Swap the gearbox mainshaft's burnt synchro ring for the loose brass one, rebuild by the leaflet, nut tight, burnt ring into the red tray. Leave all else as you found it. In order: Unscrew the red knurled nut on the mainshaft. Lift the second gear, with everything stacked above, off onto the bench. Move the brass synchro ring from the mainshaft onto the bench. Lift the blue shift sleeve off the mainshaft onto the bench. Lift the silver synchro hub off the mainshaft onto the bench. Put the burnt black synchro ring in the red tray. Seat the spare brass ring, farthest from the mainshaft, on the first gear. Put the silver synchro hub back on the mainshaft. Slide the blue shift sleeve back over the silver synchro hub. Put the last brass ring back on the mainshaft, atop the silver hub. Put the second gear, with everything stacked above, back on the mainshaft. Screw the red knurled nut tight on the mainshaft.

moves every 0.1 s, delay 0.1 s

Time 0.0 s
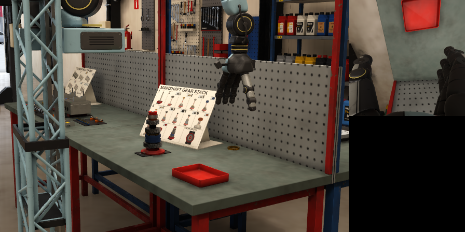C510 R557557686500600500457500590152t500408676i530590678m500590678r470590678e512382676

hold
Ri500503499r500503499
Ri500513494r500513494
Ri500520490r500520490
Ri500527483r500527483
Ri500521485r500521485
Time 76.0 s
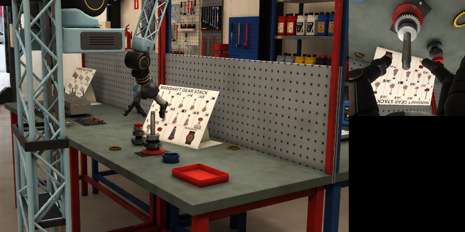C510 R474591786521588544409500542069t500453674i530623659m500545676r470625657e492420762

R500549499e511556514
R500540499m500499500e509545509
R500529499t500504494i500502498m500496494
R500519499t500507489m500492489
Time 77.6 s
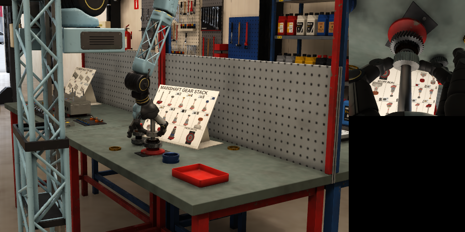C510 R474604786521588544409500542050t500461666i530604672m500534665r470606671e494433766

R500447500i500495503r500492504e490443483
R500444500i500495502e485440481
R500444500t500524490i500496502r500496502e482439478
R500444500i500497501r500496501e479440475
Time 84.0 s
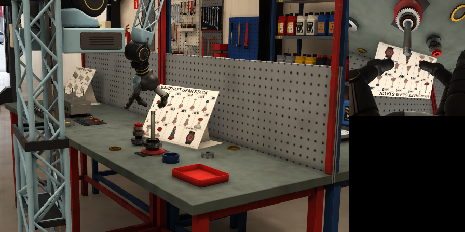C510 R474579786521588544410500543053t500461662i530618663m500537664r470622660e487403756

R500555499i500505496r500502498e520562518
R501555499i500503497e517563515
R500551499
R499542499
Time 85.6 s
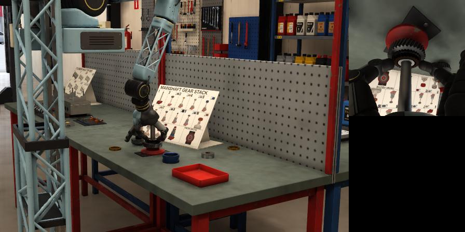C510 R474615786521587544410500543051t500461662i530615665m500535664r470614665e496445768

R500500500i500492505r500492505
Ri500492505r500492505
Ri500492505r500492505
R500499500i500492505r500492505
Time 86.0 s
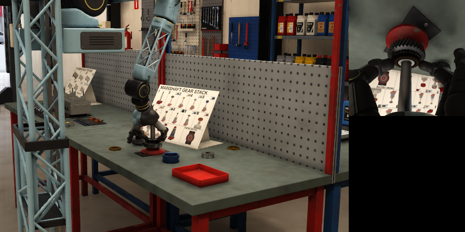C510 R474615786521587544410500543051t500461662i530605672m500535664r470604672e496445768

hold
R500498500
R500497500
R500497500
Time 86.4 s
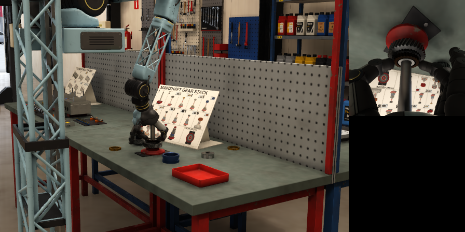C510 R474614786521587544410500543046t500463662i530599675m500532663r470599675e496444768

R500498500t500505497i500500499m500496498r500501499
R500498500t500502498i500502498m500498499r500502498
R500497500t500503498m500497498r500503498
R499495499i500501499m500495497r500500499e504496496
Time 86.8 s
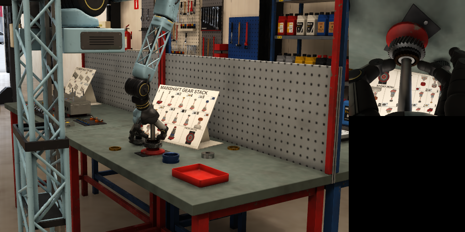C510 R474613786521587544410500543045t500464660i530600674m500533663r470600674e495443768

R500493499t500504499i500498501m500494497r500499500e503494496
R501491499t500505498i500497502m500493496r500497501
R500491500500499500500i500496502r500497502
R500494500r500497502
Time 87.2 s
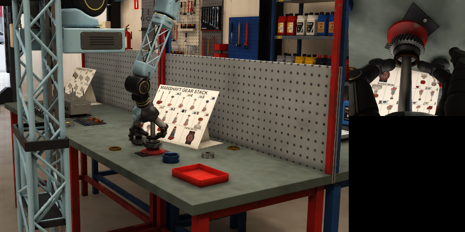C510 R474610786521587544409500543046t500464660i530598675m500533662r470598675e496440767

Ri500497501r500497501
Rt500505497m500492497r500498501
hold
R499499500
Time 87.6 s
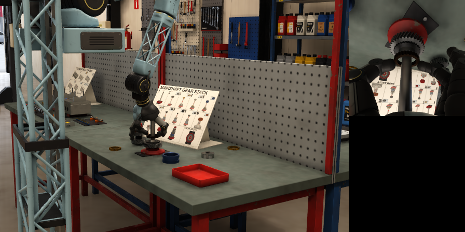C510 R474609786521587544409500542046t500464660i530595676m500533662r470595676e496439766

R499496500
R500491500
R500484500
R500477500
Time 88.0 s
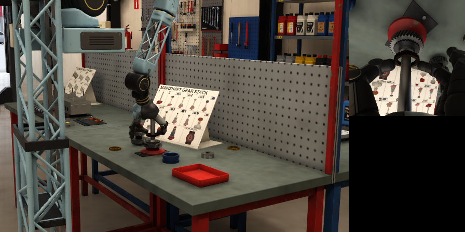C510 R474606786521587544409500542046t500464659i530595676m500533662r470595676e495436766

R500466500e494464491
R501456500e492453486
R501449500e488445482
R500446500e484442480
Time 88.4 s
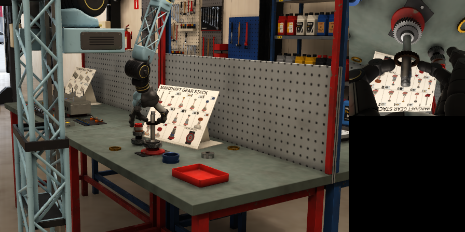C510 R474589786521587544409500542046t500464659i530595676m500533662r470595676e492417761

R500446500e481441477
R501449499e481444475
R504460493500501500500e488457474
R509473486e499472475
